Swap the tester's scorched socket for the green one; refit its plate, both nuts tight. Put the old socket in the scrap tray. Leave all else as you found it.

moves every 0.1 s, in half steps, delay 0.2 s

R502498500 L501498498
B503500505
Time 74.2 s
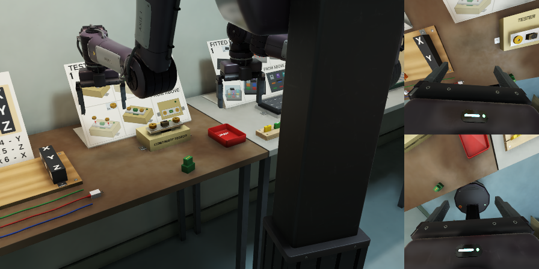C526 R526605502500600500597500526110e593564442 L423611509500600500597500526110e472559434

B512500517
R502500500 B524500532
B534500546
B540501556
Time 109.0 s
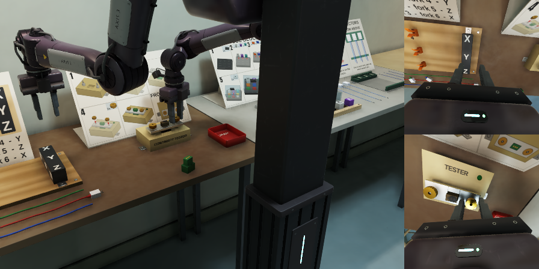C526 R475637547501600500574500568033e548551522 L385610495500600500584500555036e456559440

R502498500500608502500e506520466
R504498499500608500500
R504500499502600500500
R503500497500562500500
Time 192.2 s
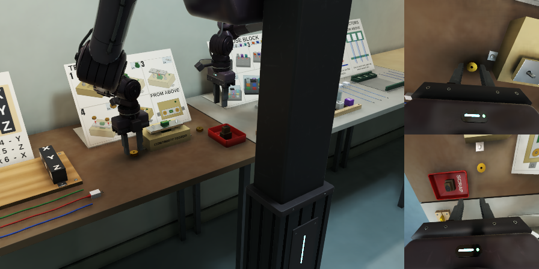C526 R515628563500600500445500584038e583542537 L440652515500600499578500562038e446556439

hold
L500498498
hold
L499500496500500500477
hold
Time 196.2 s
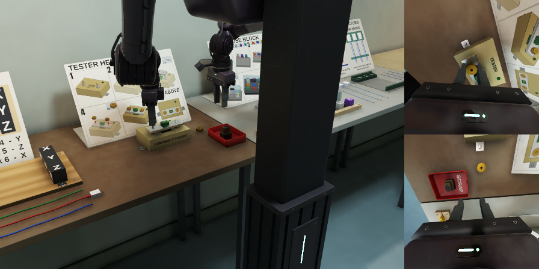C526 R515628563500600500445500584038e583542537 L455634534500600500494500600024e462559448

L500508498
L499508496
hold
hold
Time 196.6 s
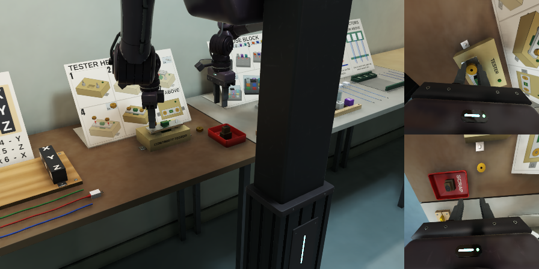C526 R515628563500600500445500584038e583542537 L455637534500600500494500600024e461558449

L501498498500544500500e480488518
L501498498500588500500
L501498498500602500500
L501498498500602500500
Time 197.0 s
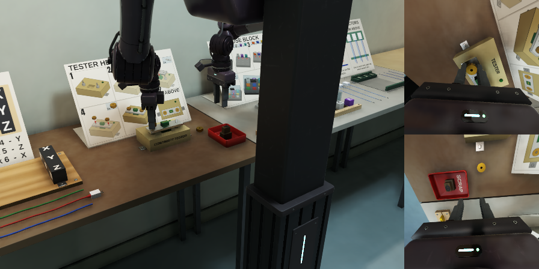C526 R515628563500600500445500584038e583542537 L455637534500600500517500599024e457556451

L501500498500602500500
L501500496500602500500
L501500496500602500500
L501500496500602500500
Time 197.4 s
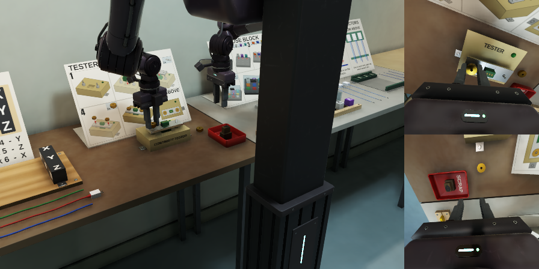C526 R515628563500600500445500584038e583542537 L455637534500600500582500558024e450552456

L501500496500602500500
L499500496500602500500
L499500496500602500500
L499500496500602500500
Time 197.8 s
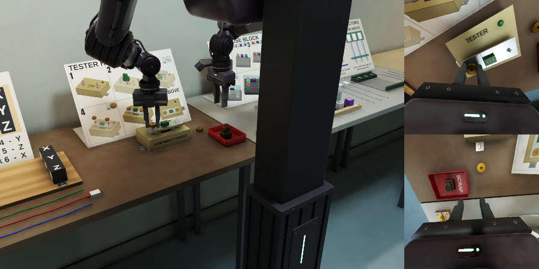C526 R515628563500600500445500584038e583542537 L455637534500600500599500483024e444547460

L499500496500602500500
L499500496500602500500
L499500496500602500500
L499500496500602500500
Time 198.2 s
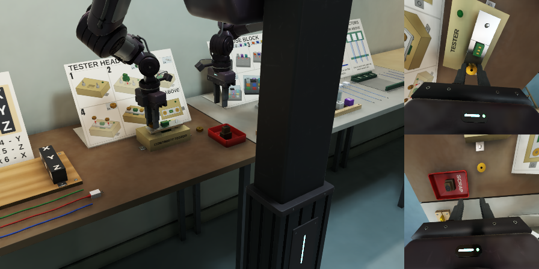C526 R515628563500600500445500584038e583542537 L455637534500600500558500418024e440542464

L499500496500602500500
L499500496500602500500
L499500496500604500500
L500500498500604500500
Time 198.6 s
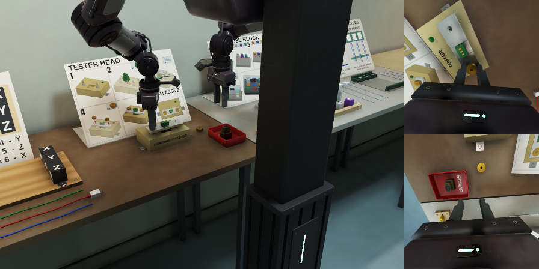C526 R515628563500600500445500584038e583542537 L455637534500600500484500401024e437537468

L500500498500602500500e496470526
L500500498500602500500
L500500498500602500500
L500500498500602500500
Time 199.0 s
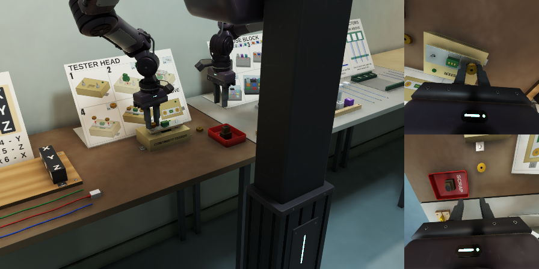C526 R515628563500600500445500584038e583542537 L455637534500600500418500442024e435531472

L500500498500602500500
L500500498500602500500
L500500498500604500500
L500500498500596500500
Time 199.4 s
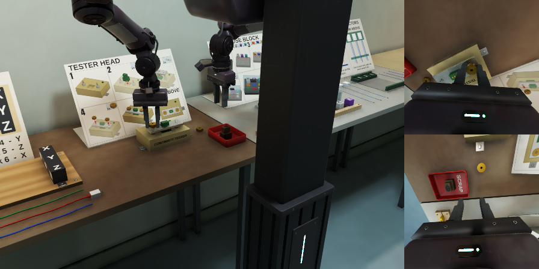C526 R515628563500600500445500584038e583542537 L455637534500600500401500516024e435525476

L500500498500558500500
L500500498500520500500
hold
hold
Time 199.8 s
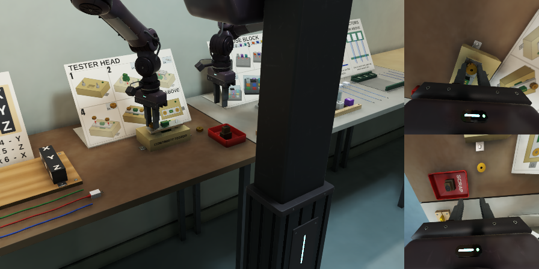C526 R515628563500600500445500584038e583542537 L455637534500600500425500566024e435522478

L499498496
hold
hold
hold
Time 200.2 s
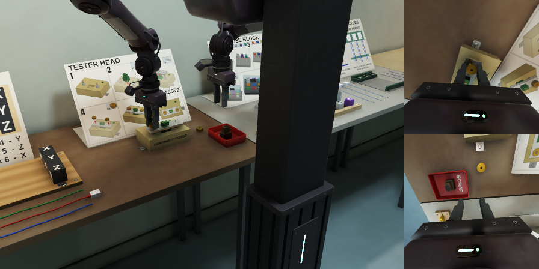C526 R515628563500600500445500584038e583542537 L455637534500600500426500567024e435522478

L499498496500500500500
hold
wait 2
L499498496500496500510
L500500498500494500509
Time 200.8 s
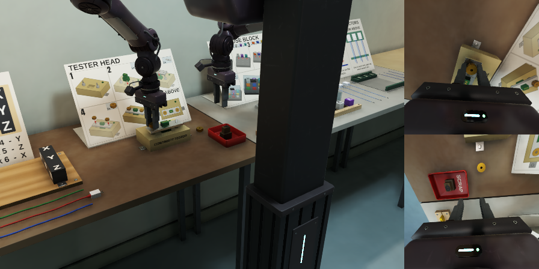C526 R515628563500600500445500584038e583542537 L455637534500600500426500567024e435522478

L500500498500490500500
L500500498500480500500
L502498500500444498500
L502498500502408500500
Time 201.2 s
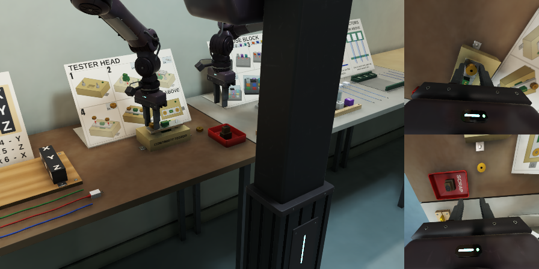C526 R515628563500600500445500584038e583542537 L455637534500600500421500561033e435523478

L501498496500392500500
L501498496500392500500
L501498498500392500500
L501498498500390500500
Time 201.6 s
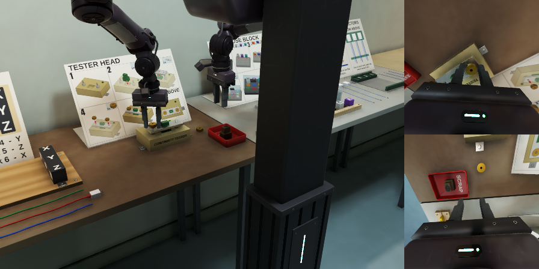C526 R515628563500600500445500584038e583542537 L455637534500600500401500490033e435528474

L499498496500390500500
L499498496500392502500
L500498498500392502500
L501498498500390500500
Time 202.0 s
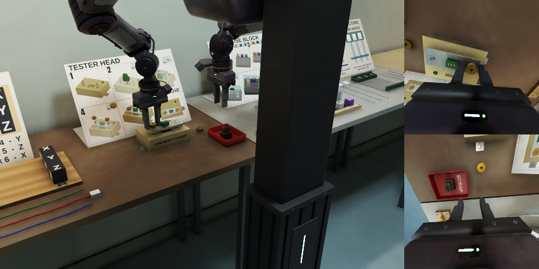C526 R515628563500600500445500584038e583542537 L455637534500600500441500419033e436534470

L501498496500390500500
L499498496500392500500
L500498498500392500500
L501500498500390500500
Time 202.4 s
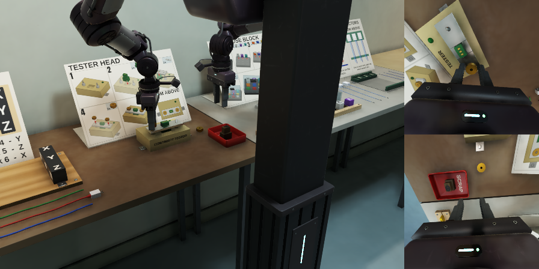C526 R515628563500600500445500584038e583542537 L455637534500600500520500402033e438539466

L501500498500390500500
L501498498500392502500
L501498498500392502500
L499498496500392500500
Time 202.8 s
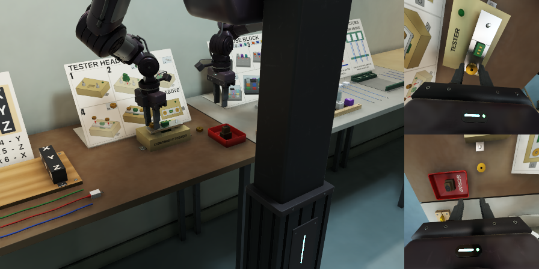C526 R515628563500600500445500584038e583542537 L455637534500600500586500449033e442545462

L499498496502392500500
L501498498502390500500
L501498498500390500500
L500498498500392500500
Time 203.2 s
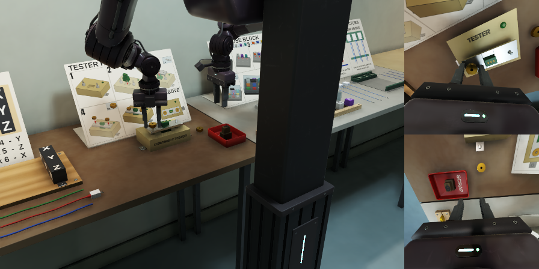C526 R515628563500600500445500584038e583542537 L455637534500600500595500530033e448551457

L500498498500392500500e529518484
L500498498500392500500
L500498498500392502500
L501500496500400502500
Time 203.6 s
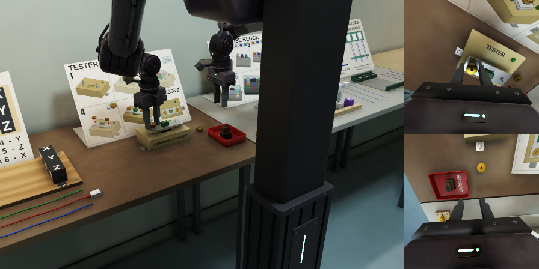C526 R515628563500600500445500584038e583542537 L455637534501600500542500591033e455556452

L501498498500438500500
L500498498500480500500
hold
hold
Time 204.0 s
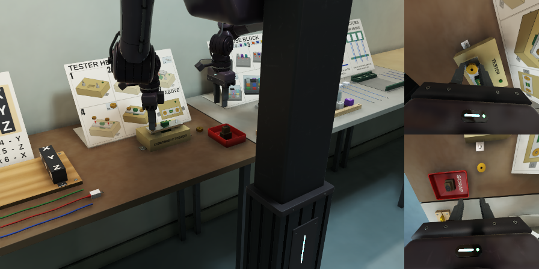C526 R515628563500600500445500584038e583542537 L455637534501600499494501600033e461558450

hold
hold
L501498496502502500482
L501498496502504500500
L500498498500508500500
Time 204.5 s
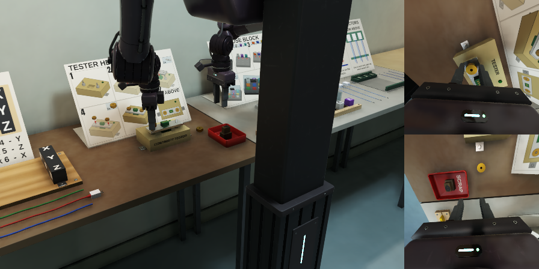C526 R515628563500600500445500584038e583542537 L455637534500600500495500600033e461558449

L500498498500520500500
L499500496500554500500
L500500498500590500500e463480526
L500500498500606500500
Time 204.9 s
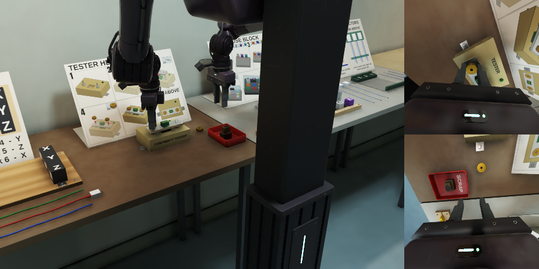C526 R515628563500600500445500584038e583542537 L455637534500600500508500600025e459557450

L500500498500610500500
L500500498500610500500
L499500496500610500500
L499500496502610500500
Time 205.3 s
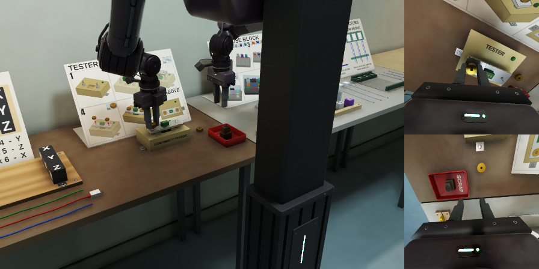C526 R515628563500600500445500584038e583542537 L455637534500600500577500564025e450552456

L499500496500610500500
L499500496500608500500
L499500496500608500500
L499500496500610500500
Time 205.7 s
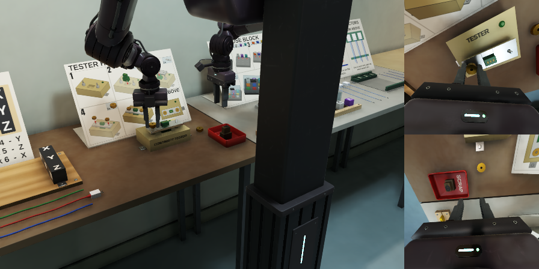C526 R515628563500600500445500584038e583542537 L455637534500600500599500485025e444547460

L499500496500608500500
L499500496500608500500
L499500496500610500500
L499500496500610500500
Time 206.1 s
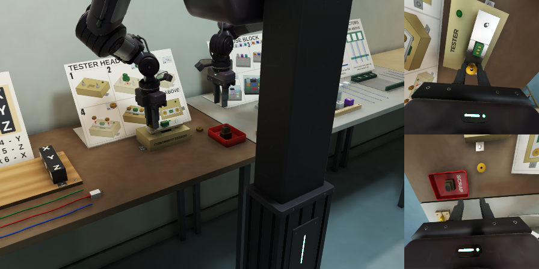C526 R515628563500600500445500584038e583542537 L455637534500600500556500417025e440542464

L499500496500608500500
L499500496500608500500e492470527
L499500496500610500500
L499500496500610500500
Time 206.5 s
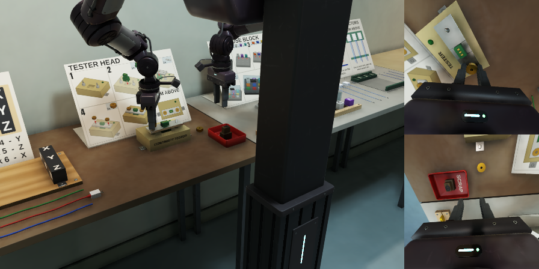C526 R515628563500600500445500584038e583542537 L455637534500600500476500403025e437536469

L499500496500608500500
L499500496500608500500
L499500496500610500500
L499500496500610500500
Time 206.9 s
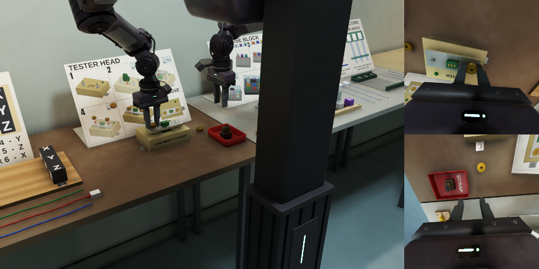C526 R515628563500600500445500584038e583542537 L455637534500600500412500452025e435530473

L499500496500608500500
L499500496500610500500
L499500496500602500500
L499500496500562500500
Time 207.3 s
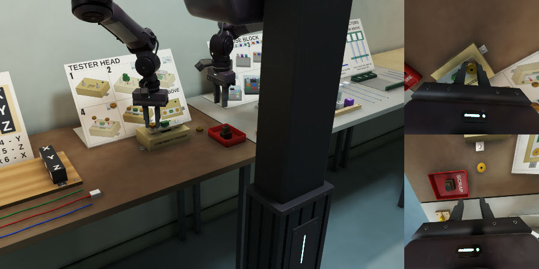C526 R515628563500600500445500584038e583542537 L455637534500600500406500533025e435524477

L499500496500522500500
hold
hold
L499498496500500500500
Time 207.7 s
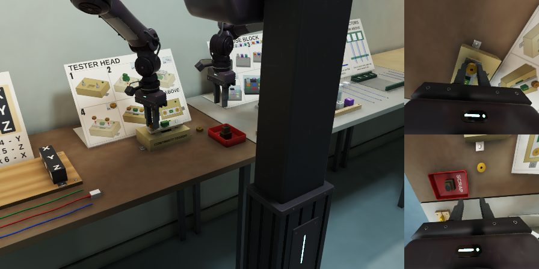C526 R515628563500600500445500584038e583542537 L455637534500600500426500567025e435522478

hold
hold
hold
L499498496500496500510
L499500496500492500508
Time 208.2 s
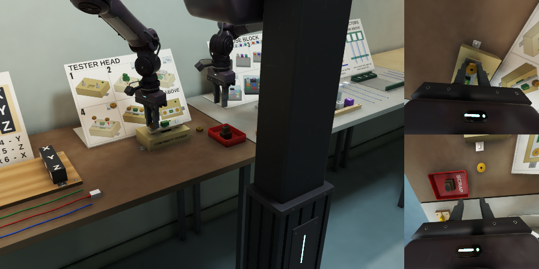C526 R515628563500600500445500584038e583542537 L455637534500600500426500568025e435522478

L499500496500488500500
L499500496500480500500
L504496499500444500500
L502496500500408500500
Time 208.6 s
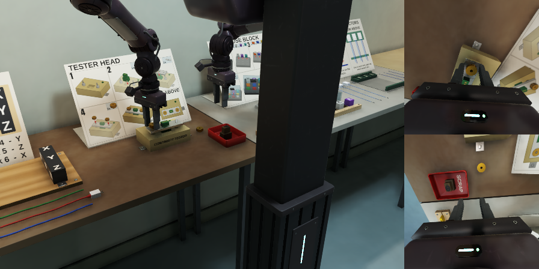C526 R515628563500600500445500584038e583542537 L455637534500600500421500561033e435523478

L501498498500394500500
L501500498502392500500
L501498498502390500500
L499498496500390500500
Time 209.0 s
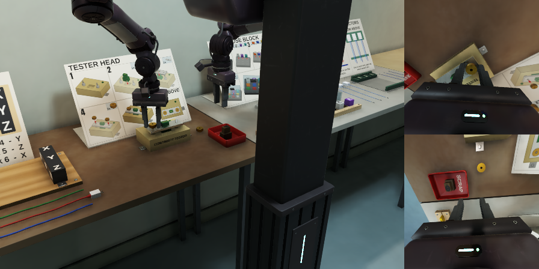C526 R515628563500600500445500584038e583542537 L455637534500600500401500490033e435528474

L499498496500392500500
L501500498500392500500
L501500498500390500500
L501498498500390500500
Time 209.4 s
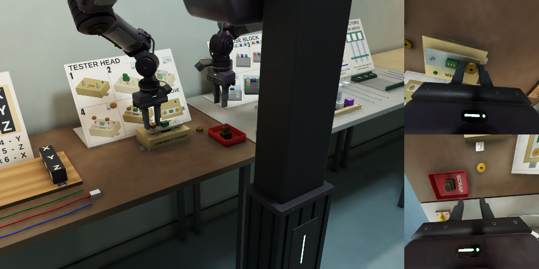C526 R515628563500600500445500584038e583542537 L455637534500600500441500419033e436534470

L499498496500392500500
L499498496500392500500
L500498498500392500500
L501498498500390500500
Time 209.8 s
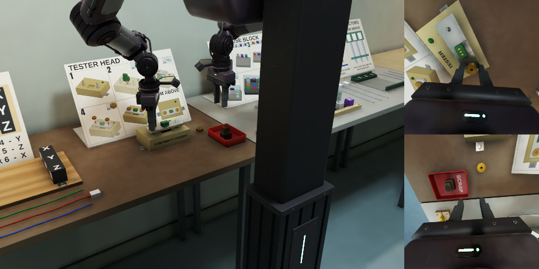C526 R515628563500600500445500584038e583542537 L455637534500600500520500402033e438540466

L501500498500390500500
L501500498500392500500
L501498498500392500500
L499498496500390500500
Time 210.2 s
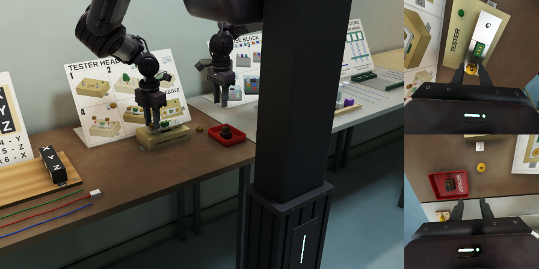C526 R515628563500600500445500584038e583542537 L455637534500600500586500449033e442545462

L499498496500390500500
L501498498500392500500
L501498498500392500500
L500500498500392500500e530518486
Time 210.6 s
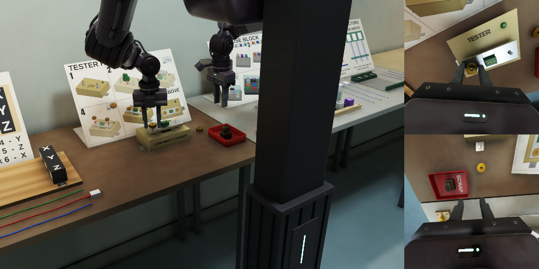C526 R515628563500600500445500584038e583542537 L455637534500600500595500530033e448551457

L500500498500392502500
L500498498500392502500
L501498496500392500500
L499498496500400500500
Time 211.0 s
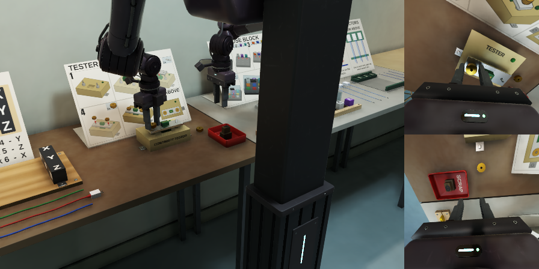C526 R515628563500600500445500584038e583542537 L455637534500600500542500591033e456556452

L500498498500438502500
L500498498500478502500
hold
L500500498502502500500
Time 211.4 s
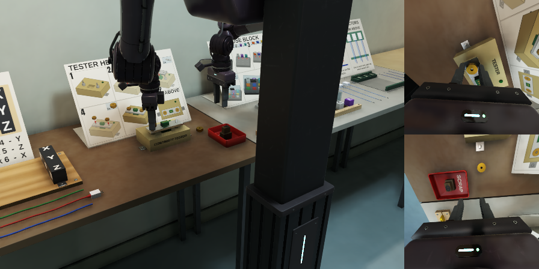C526 R515628563500600500445500584038e583542537 L455637534500600499493501600033e461558450

hold
hold
L501498496500502500482
L501498496500506500500
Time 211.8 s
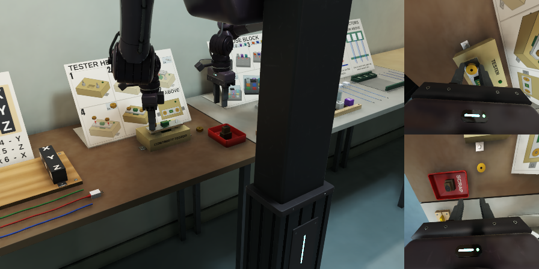C526 R515628563500600500445500584038e583542537 L455637534500600500494500600033e461558449

L500498498500510500500
L500498498500518500500
L499498496500554500500e474488519
L500498498500590500500
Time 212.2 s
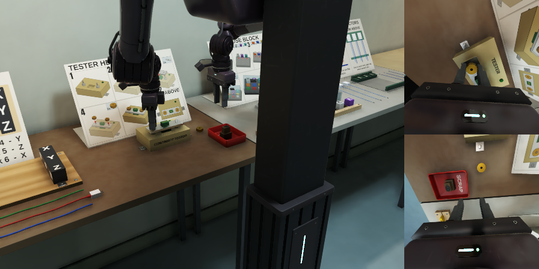C526 R515628563500600500445500584038e583542537 L455637534500600500502500600024e460558450

L500498498500606500500
L500498498502610500500
L500498498502610500500
L500498498500610500500
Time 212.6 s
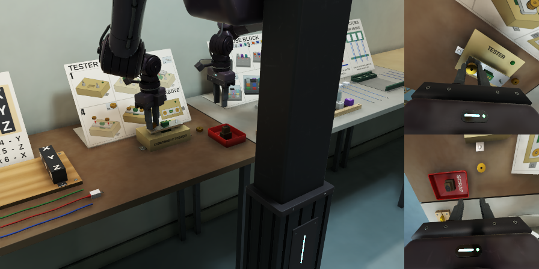C526 R515628563500600500445500584038e583542537 L455637534500600500570500572024e452554454

L500498498500610500500
L500498498500610500500
L500498498500610500500
L500498498500608500500
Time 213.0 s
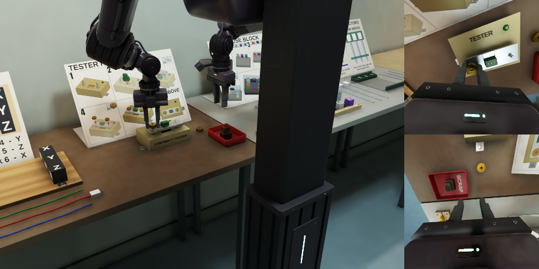C526 R515628563500600500445500584038e583542537 L455637534500600500600500496024e445548459

L501498498500608500500
L501498498500610500500
L501498498500610500500
L501498498500608500500
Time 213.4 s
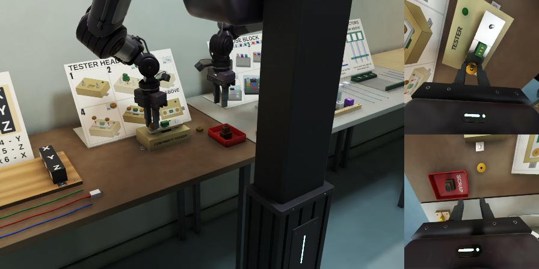C526 R515628563500600500445500584038e583542537 L455637534500600500564500423024e440543463

L501498498500608500500
L501498498500610500500
L501498498500610500500
L501498498500608500500e494468526
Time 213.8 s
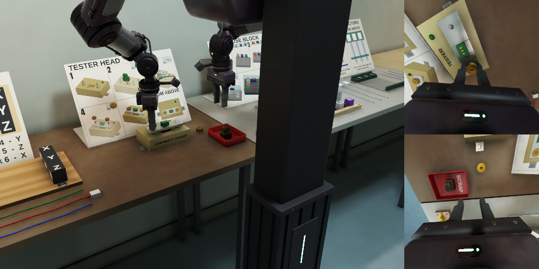C526 R515628563500600500445500584038e583542537 L455637534500600500486500401024e437538467

L501498496500608500500
L501498496500610500500
L501498496500610500500
L501498496500608500500
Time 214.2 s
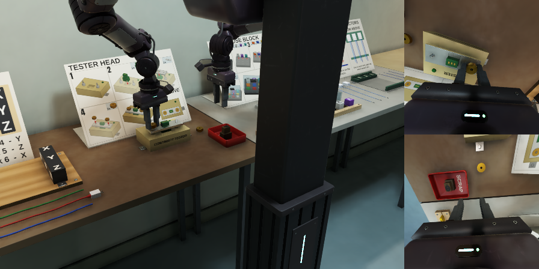C526 R515628563500600500445500584038e583542537 L455637534500600500417500444024e435531472

L501498496500608500500
L501498496500610500500
L501498496500610500500
L501498496500600500500
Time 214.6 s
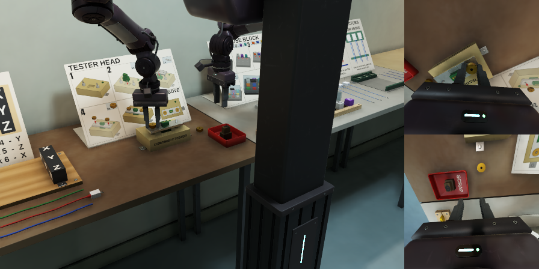C526 R515628563500600500445500584038e583542537 L455637534500600500403500524024e435525476

L499498494500562500500
L499498496500522500500
hold
hold
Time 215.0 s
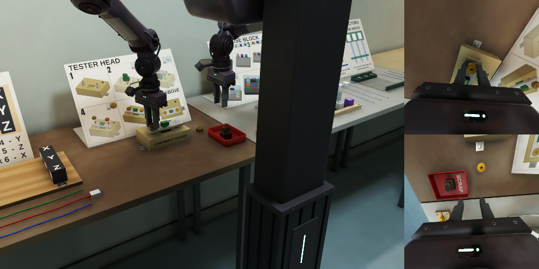C526 R515628563500600500445500584038e583542537 L455637534500600500426500567024e435522478

L499498496500498500510
L499498496500494500509
L499498496500490500500
L499498496500480500500
L499498496500446500500
